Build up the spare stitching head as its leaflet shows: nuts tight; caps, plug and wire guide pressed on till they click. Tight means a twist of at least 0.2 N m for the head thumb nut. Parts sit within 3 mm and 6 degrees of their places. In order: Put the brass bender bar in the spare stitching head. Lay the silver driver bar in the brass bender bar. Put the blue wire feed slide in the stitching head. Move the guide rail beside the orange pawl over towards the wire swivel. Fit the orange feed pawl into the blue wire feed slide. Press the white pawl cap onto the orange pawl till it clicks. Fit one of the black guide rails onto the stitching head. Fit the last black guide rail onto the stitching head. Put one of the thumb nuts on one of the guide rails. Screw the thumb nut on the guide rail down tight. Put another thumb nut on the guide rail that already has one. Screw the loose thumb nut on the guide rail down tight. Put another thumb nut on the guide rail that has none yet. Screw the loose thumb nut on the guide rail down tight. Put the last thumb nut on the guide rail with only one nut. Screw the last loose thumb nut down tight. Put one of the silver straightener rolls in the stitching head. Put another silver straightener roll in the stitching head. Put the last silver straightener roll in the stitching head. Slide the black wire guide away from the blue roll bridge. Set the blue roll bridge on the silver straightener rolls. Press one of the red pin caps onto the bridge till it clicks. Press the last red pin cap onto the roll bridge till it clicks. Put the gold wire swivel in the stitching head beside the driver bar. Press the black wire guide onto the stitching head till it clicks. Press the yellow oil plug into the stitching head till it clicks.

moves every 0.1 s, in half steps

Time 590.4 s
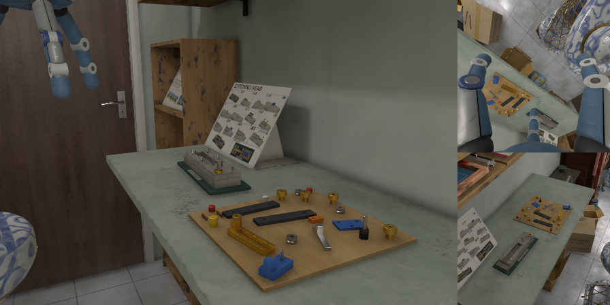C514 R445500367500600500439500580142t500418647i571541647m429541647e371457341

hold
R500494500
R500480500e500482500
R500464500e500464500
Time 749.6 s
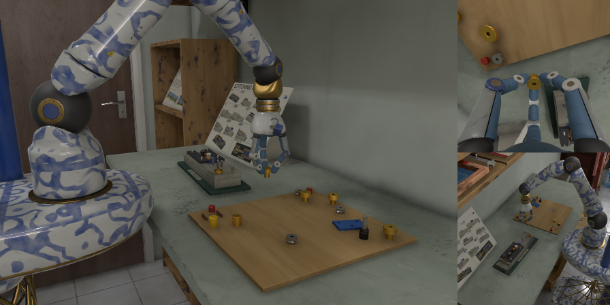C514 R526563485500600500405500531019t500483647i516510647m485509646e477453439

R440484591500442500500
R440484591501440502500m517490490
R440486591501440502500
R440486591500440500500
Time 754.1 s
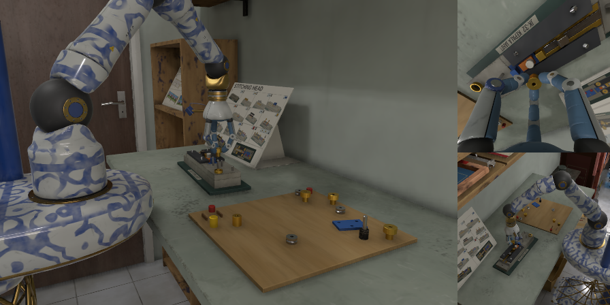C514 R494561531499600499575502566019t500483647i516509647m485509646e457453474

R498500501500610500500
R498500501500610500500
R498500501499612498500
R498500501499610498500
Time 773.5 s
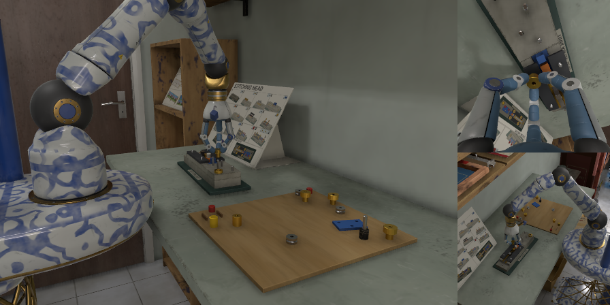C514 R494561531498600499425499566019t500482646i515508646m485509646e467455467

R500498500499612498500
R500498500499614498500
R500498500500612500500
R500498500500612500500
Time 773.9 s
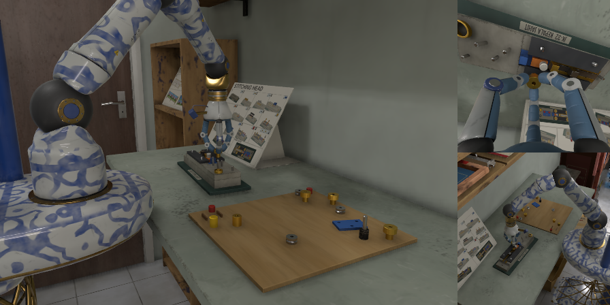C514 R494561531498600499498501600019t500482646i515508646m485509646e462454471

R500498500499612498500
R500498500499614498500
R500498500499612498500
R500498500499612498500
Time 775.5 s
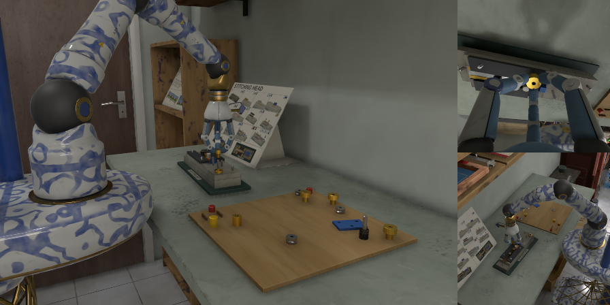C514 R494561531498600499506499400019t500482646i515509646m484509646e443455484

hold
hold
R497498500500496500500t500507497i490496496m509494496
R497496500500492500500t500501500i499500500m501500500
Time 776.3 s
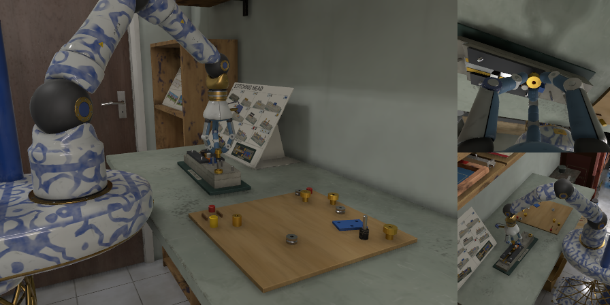C514 R494561531499600499527499404024t500479646i517511647m483509646e444454483

R500498500501396502500t500497500i503501499m497502500
R500498500501394502500t500498500
R500498500501394502500t500498500m498502500
R500500500501394502500i502501500
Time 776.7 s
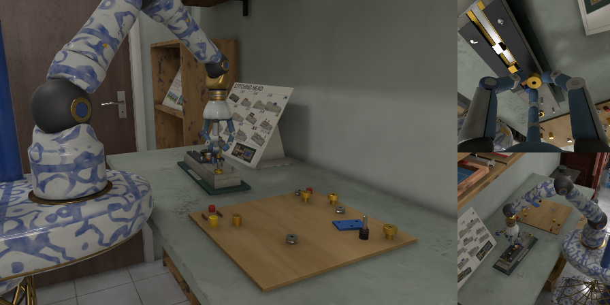C514 R494561531499600499586501450030t500477646i520512646m480511646e449453480

R502500499501394502500t500498501i501501501
R502500499500396500500m499501501
R500498500500394500500i501500501
R500498500501394502500
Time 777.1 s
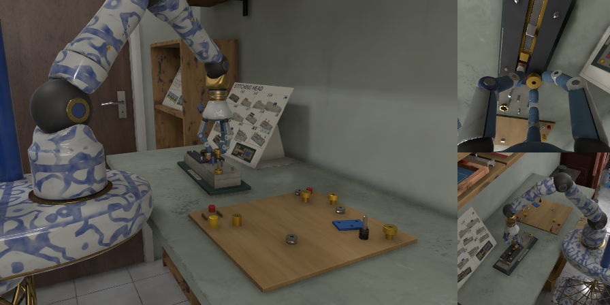C514 R494561531499600499597501525034t500475647i521513647m479512647e454453476

R500500500501394502500
R500500500501394502500
R500500500501394502500
R502500499500396500500
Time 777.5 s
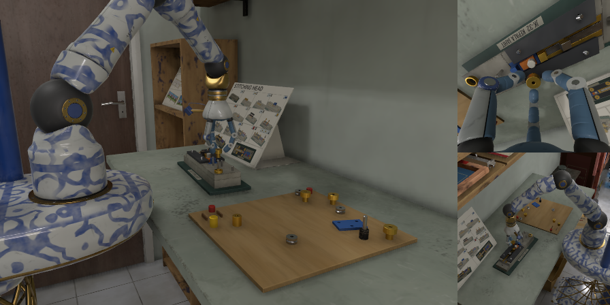C514 R494561531499600499551501586034t500475647i522512647m479513647e458453473

R500500500500394500500
R498500501500394500500
R500500500501394502500
R500500500500394503500
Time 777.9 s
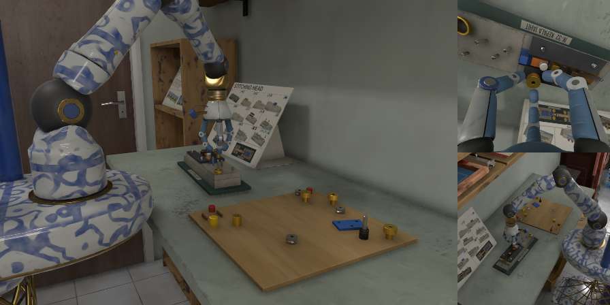C514 R494561531499600499475500597034t500475647i522512647m479513647e463454469

R500500500498394501500
R500500500500394500500
R499502498500394500500
R499502498501394502500
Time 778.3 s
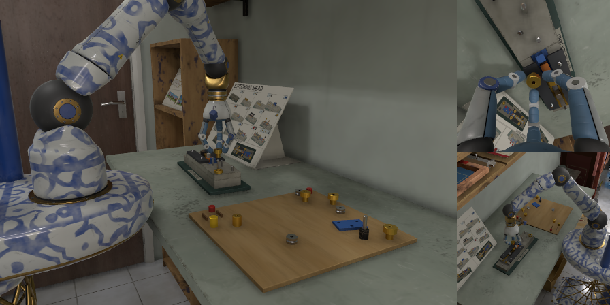C514 R494561531499600499414500551034t500475647i522512647m479513647e468456466

R500502500501396502500
R500502500500396500500t500504500i497498500m503498500
R500504500500394500500t500506500i495497500m505497500
R500504500500400500500
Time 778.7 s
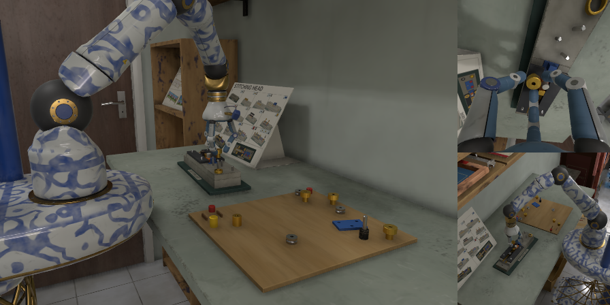C514 R493562531499600499403499475029t500478647i520511647m480511647e474458463

R502502499500438500500t500506500i495497500m505497500
R500502500500484500500t500506500i495497500m505497500
R500500500500540500500t500501499i495497499m501499499
R500500500500584500500t500504498i494497497m506496497
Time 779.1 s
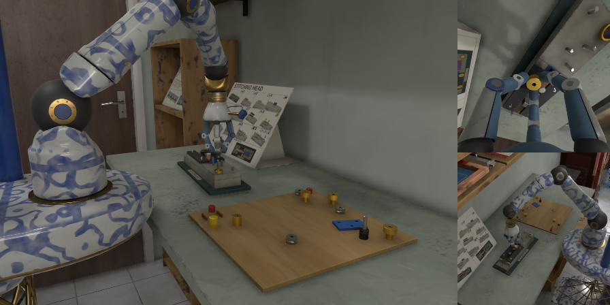C514 R494562531499600499408499460022t500481648i517509648m483510648e475459463

R500502500500606500500t500510495i487494493m513492493
R500500500500608500500t500516492i481490488m520488488
R500500500500608500500t500516492i480490488m520488488
R500500500499608498500
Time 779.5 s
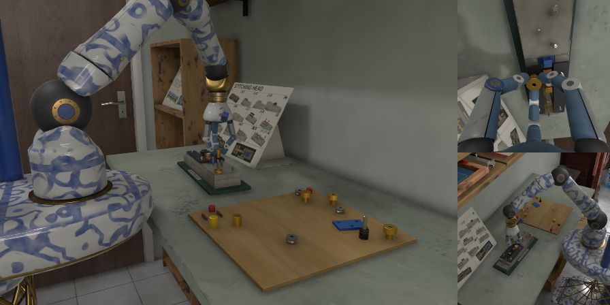C514 R494562531498600499407499537019t500483646i516508647m485510647e470456466

R498498501499608498500m518488489
R500498500499606498500
R500498500502606499500
R500498500502606499500
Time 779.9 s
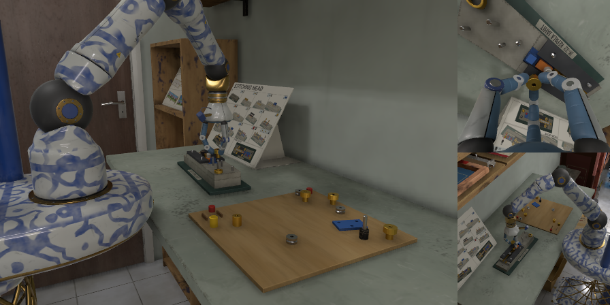C514 R494562531499600499461500592019t500483646i516508646m485509647e464454469

R500498500499606498500
R500498500499608498500
R500498500500608500500
R500498500500608500500
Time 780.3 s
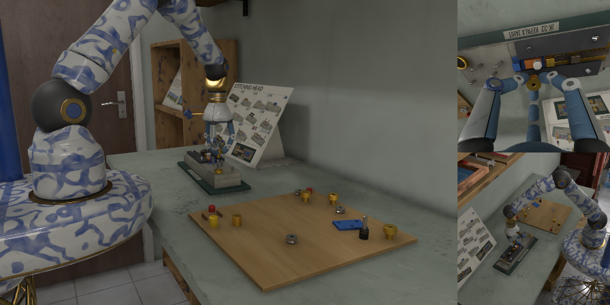C514 R494562531499600499538501592019t500483646i516508646m484509647e459453473

R500498500500606500500
R500498500499606498500
R500498500499608498500
R500500500499608498500
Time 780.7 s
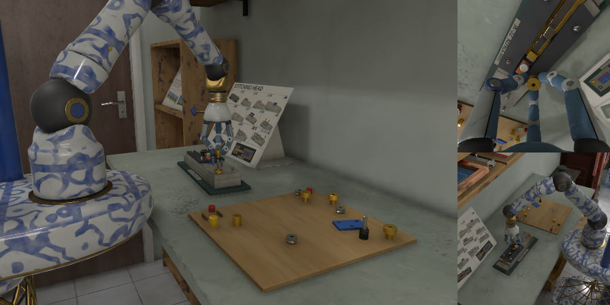C514 R494562531499600499593502538019t500483646i516508646m485509647e454453477

R500498500500608500500
R500498500500600500500
R500500500500562500500t500511495i485495493m512489493
R500498500499524498500i484498493m510486493
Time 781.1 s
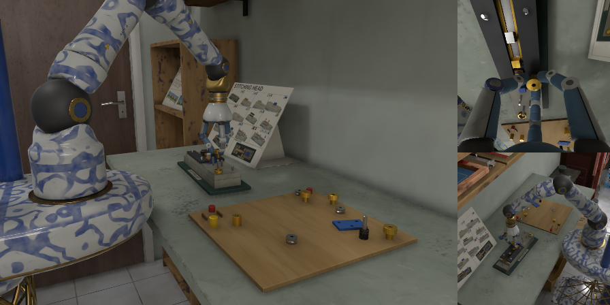C514 R494562531498600499596501473020t500483646i517505646m487513646e451453479

Ri482499493m510484492
R499500498500500500500t500513494i480499491m512482490
R499500498500502500500t500517491i475496487m518479486
R499500498500522500500t500525485i466490477m528474476
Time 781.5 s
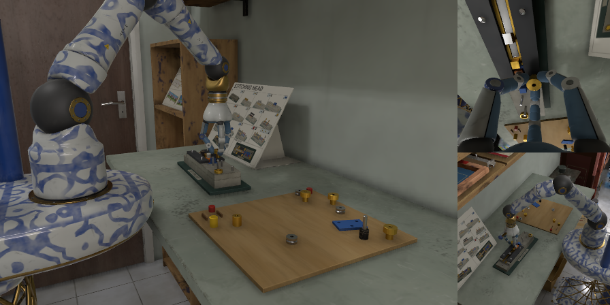C514 R494562531499600499596501471019t500483646i517505646m485512647e450453480

R499500498500542500500t500526484i464490475m529474474
R502500499500550500500i463490475m530476474
R502500499500548500500i463491475
R502500499500532500500t500524486i463492475
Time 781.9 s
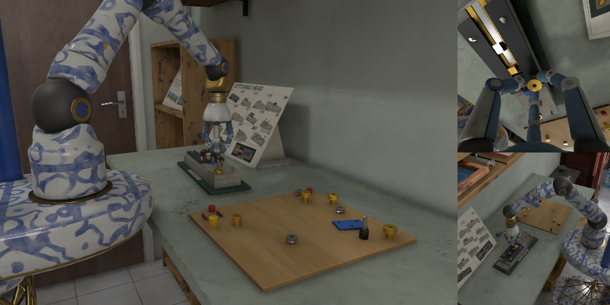C514 R494563531499600499582501442018t500485645i517504646m485510646e448454481

hold
Ri462494475m530475474
R500500497500502500500
hold
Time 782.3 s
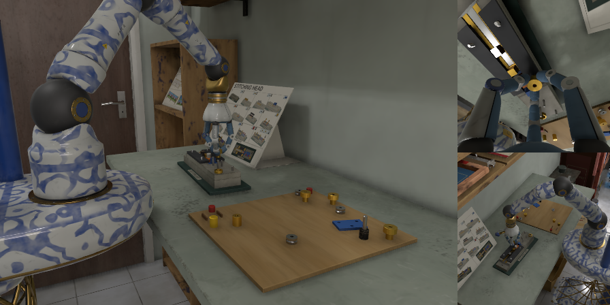C514 R494563531499600499579501438018t500485645i517504646m485510646e448454481

R500500497500498500500i461495475m529474473
R500500497500480500500
R500500497500460500500t501518490i468494481m525482482
R502500496500454500500t500506497i489498495m509493495
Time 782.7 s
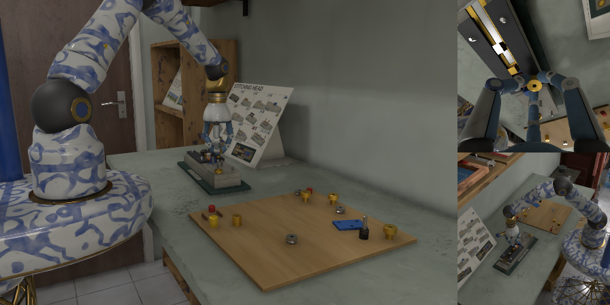C514 R494563531499600499587501450018t500484645i516506646m484509647e449454481

R502500496500458500500t500499500i501498500m501502500
R500500497500470500500t500499500i503498500m501503500
R500500497500482500500t500499500i503499500m501503500
Rt500499499i502500499m500503499
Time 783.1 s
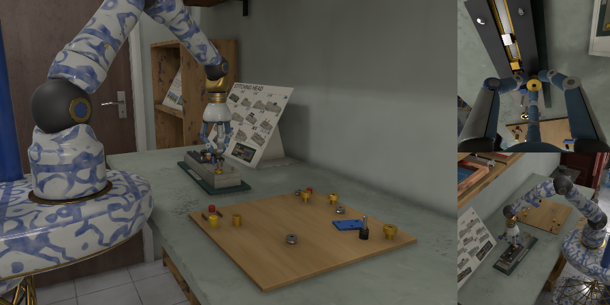C514 R494563531499600499596501470023t500481646i519506646m482511647e450453480

Rt500495499i504503499m496504499
Rt500494500i503505500
Rt500493501i503505501m496501500
R499496498t500492502i501504501
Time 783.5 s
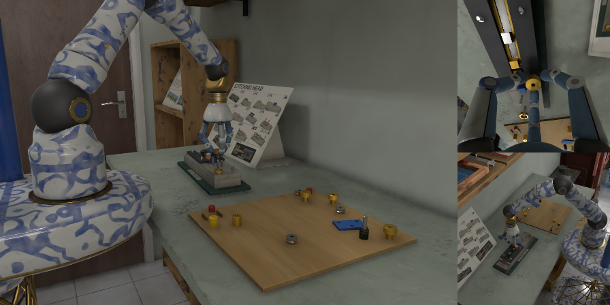C514 R494563531499600499596501471031t500478645i522510646m479514646e450453480

R499478498500498500500t500492502i500503501
R504460492500494500500t500491502i501502500m499500500
R526458468500484500500t500498501
R552468442500472503500t500502500i501501500
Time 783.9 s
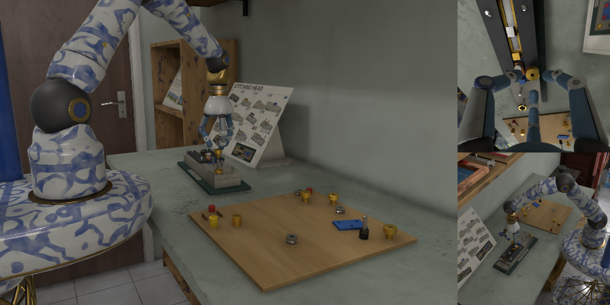C514 R496556528499600499597500477038t500470647i523512646m478513646e450450476

R569488425501462502500
R573504417500454500500
R573516414500450500500t500501500
R574518415500448500500t500501500
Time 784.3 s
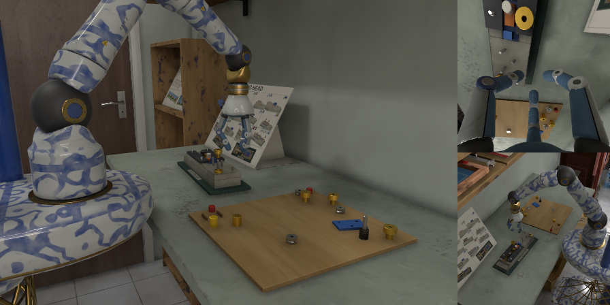C514 R511556511499600500600501509037t500473647i523513646m477513646e458449467

R574518415500444500500
R574518415500444500500
R573518417500444500500
R573518417500444500500
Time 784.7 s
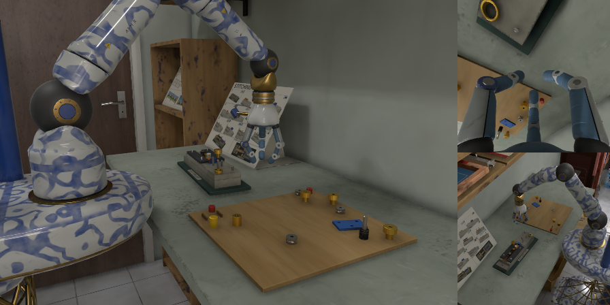C514 R527560493498600500588502548036t500474647i523513646m477513646e468452459

R574516415500448497500
R573518417500452497500
R567518423499458498500
R560518433500466500500
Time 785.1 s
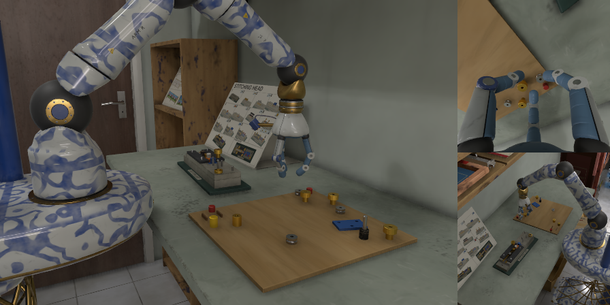C514 R542564476499600500566501575036t500474647i523513646m477513646e478457450

R545514450500476500500
R529512466500486500500
R514510482
R505510494
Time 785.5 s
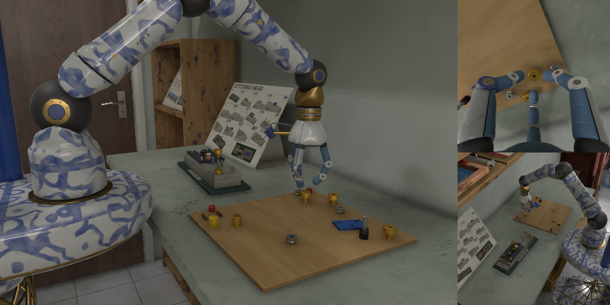C514 R549567468498600500556501583036t500474647i523513646m477513646e484461446

R502504499500500497500
hold
hold
hold
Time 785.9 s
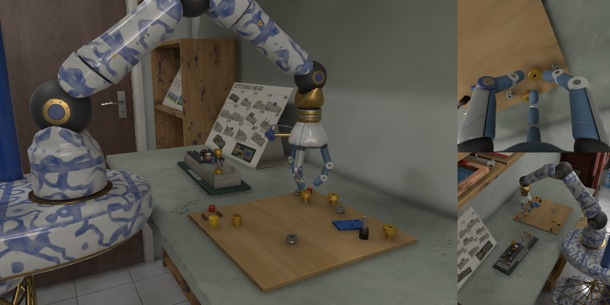C514 R550568467499600501556500583036t500474647i523513646m477513646e484461446

R502508503
R504516505
R502522503
R501524502
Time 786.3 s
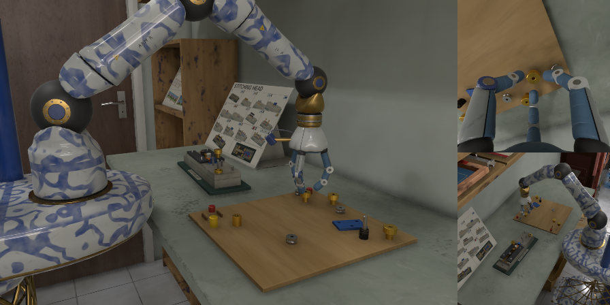C514 R550571468499600500556500583036t500474647i523513646m477513646e485463446

R500520500
R500514500t500503500i498499500m502499500
R500510500t500505500i496498500m504498500
R500508500t500505500
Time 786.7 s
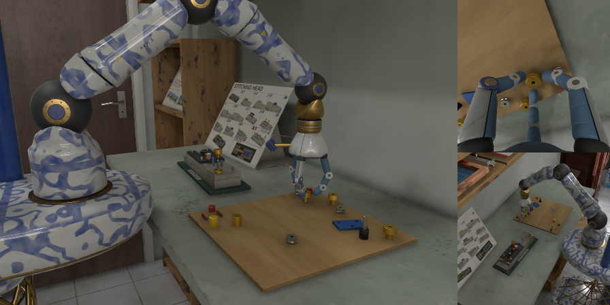C514 R550574468499600500556500583031t500477647i521512647m479512646e486464447

Rt500505500i496498500m504498500
Rt500505500i496498500m504498500
Rt500505500i496498500m504498500
Rt500505500i496498500m504498500
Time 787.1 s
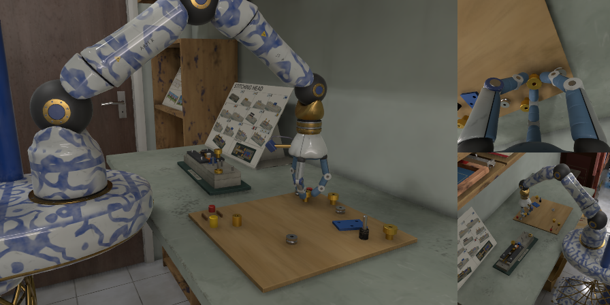C514 R550575468499600500556500583023t500482647i517510647m483510647e486465447

Rt500501499i499499499m501499499
Rt500506497i492495496m507496496
Rt500511494i486492492m513492492
Rt500515493i482490490m517490491
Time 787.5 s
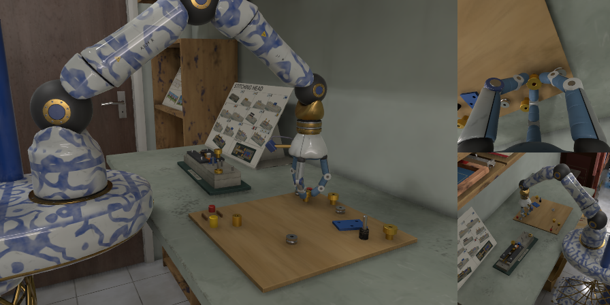C514 R550575468499600500556500583020t500483646i516509646m484509646e486465447

Rm516490491
hold
R500498500
R500490500
R498480501500498500500
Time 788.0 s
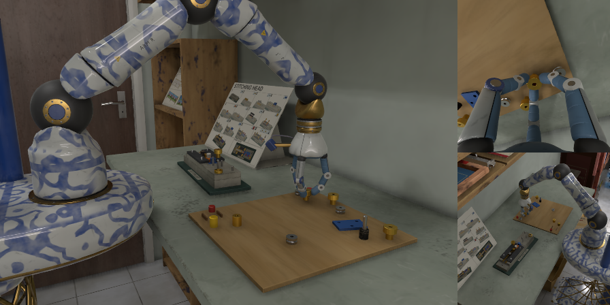C514 R550573468499600500556500583019t500483646i516510646m484509646e486464447

R488472514500492500500
R475468531500482500500
R460466554500464500500
R446468572500448500500
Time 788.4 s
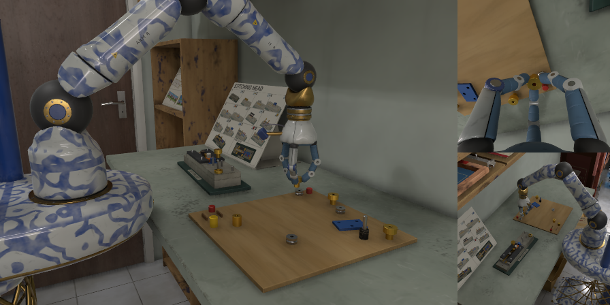C514 R544567477499600501539500592019t500483646i516510646m484509646e482460448

R441470581500436500500
R439472582500430500500
R439474582498424501500
R439474582500418503500
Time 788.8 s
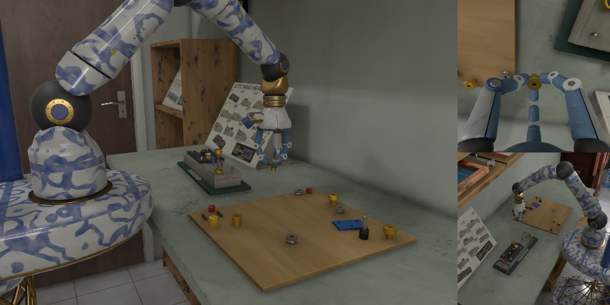C514 R531561494499600500486500599019t500483646i516510646m484509646e476455452

R437474584501414502500
R439474582501414502500
R439474582500412500500
R441476581500410500500
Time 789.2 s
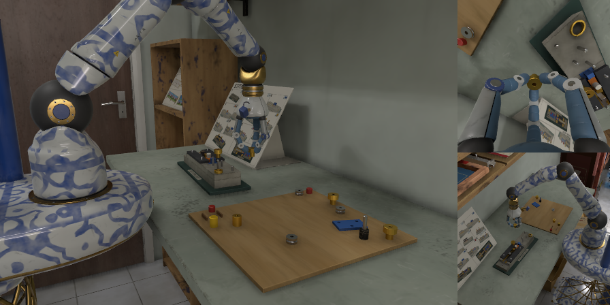C514 R518555512499600500429499570019t500483646i516510646m484509646e473453455

R441476581500410500500
R441474581501412502500
R439474582501414502500
R439474582500414500500
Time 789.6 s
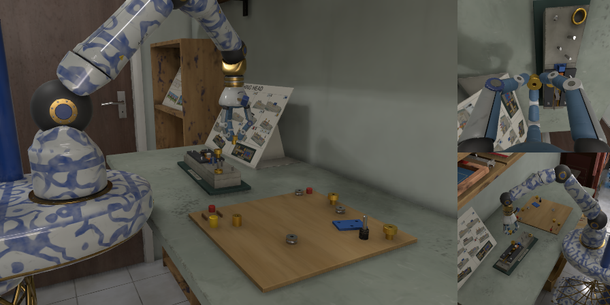C514 R505550529499600500401499512019t500483646i516510646m484509646e472455461

R439474582500416500500
R439474582503420500500
R437482584503426500500
R441496581502432499500
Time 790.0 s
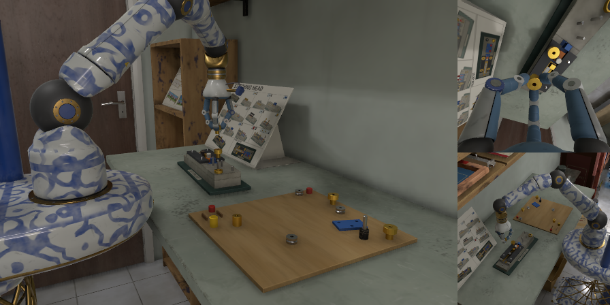C514 R491546547499600500410499456019t500483646i516510646m484509646e471460470

R455522563500444500500
R470544540501456502500
R484546519503472500500
R495536506502484499500
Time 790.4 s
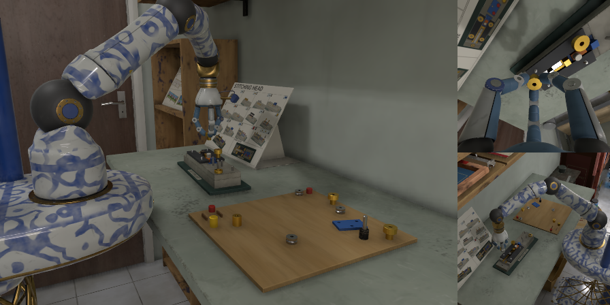C514 R486554555498600500427499432019t500483646i516510646m484509646e472467478

R500524500
R502514499
hold
hold
hold
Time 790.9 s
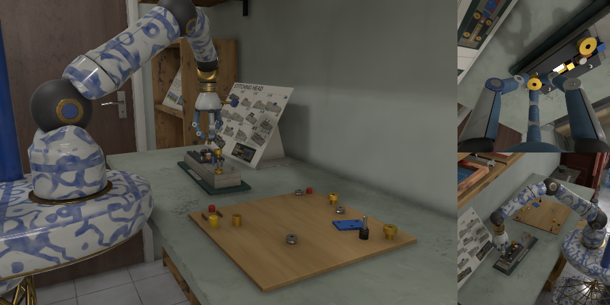C514 R486557555499600500428499431019t500483646i516510646m484509646e472468478

R496504498
R495510496500500503500
R495512496
R495510496498502501500i484489491m516491492
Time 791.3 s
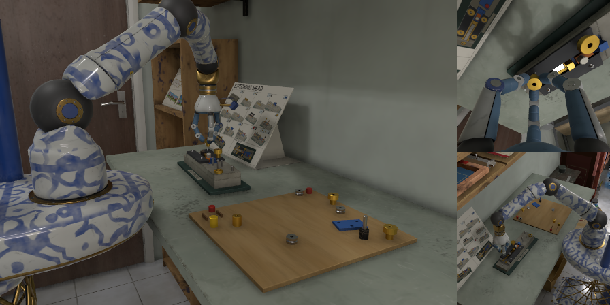C514 R485559554497600500428498431019t500483646i516510646m484509646e473469478

R496508498498502501500
R497508500
R500510500
R500510500
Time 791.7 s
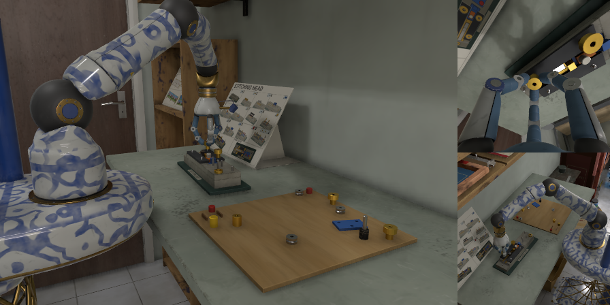C514 R484561554497600499427497432019t500483646i516509646m485510646e473470479

hold
hold
R500502500500544500500t500514493i482490490m516489491
R500502500498590501500
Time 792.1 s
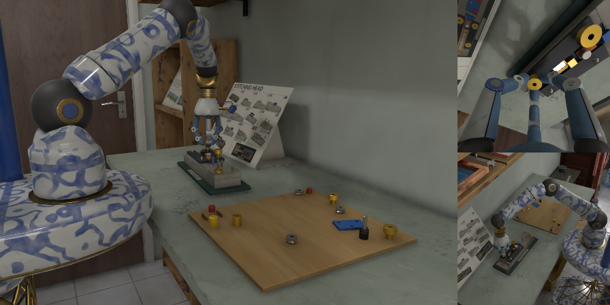C514 R484561554497600500414497449019t500483646i517509646m485510646e472469479

R500500500497610500500
R500500500497612500500
R499502498497614500500i481491490
R499502498497612500500
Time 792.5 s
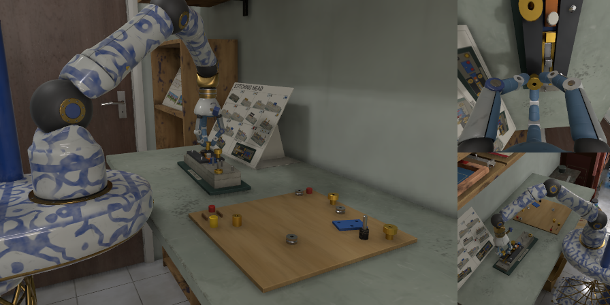C514 R484561554497600499404497528019t500483646i516509646m485510646e467466481

R500500500497612500500
R498500501497610500500
R498502501497610500500
R498502501497612500500
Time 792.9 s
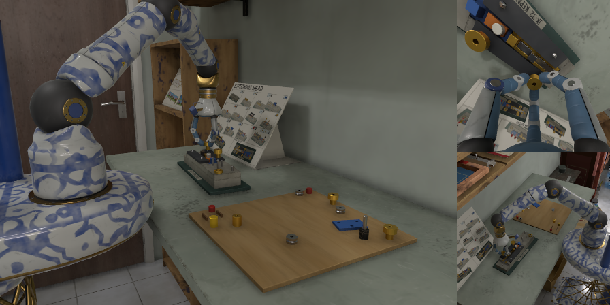C514 R484561554497600499455499589019t500483646i516509646m485509646e462465484

R498500501497612500500
R498500501497612500500
R498502501497612500500
R500502500499612498500
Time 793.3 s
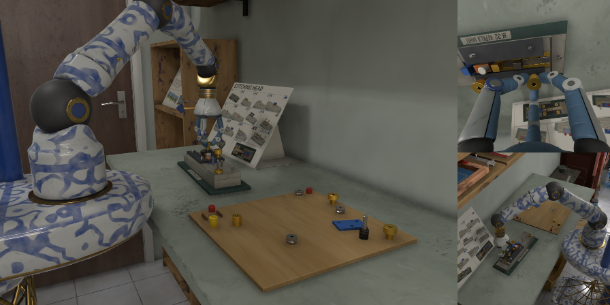C514 R484561554497600499535502593019t500483646i516509646m485509646e457463486

R500500500499610498500
R500500500497610500500
R498502501497612500500
R498502501497612500500m515489491
